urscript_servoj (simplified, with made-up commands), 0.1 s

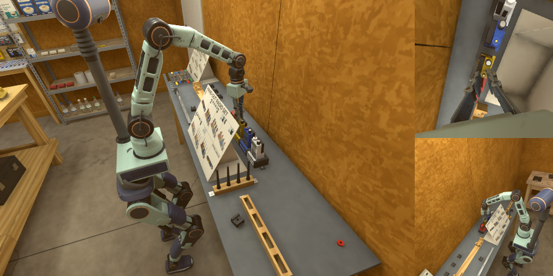R joints 2 19 9 104 -7 56 68, 501 28 995, 4 -5 -100, -84 -54 -1, 17. Torso joints 330. Base. Camera 111 -833 1590, 19 77 -61, 95 -30 -9
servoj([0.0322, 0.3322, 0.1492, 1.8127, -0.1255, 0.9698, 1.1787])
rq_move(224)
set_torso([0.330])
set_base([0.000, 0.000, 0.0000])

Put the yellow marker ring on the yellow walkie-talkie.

servoj([0.0345, 0.3385, 0.1500, 1.8057, -0.1217, 0.9781, 1.1742])
rq_move(205)
set_base([0.000, 0.000, -0.0001])
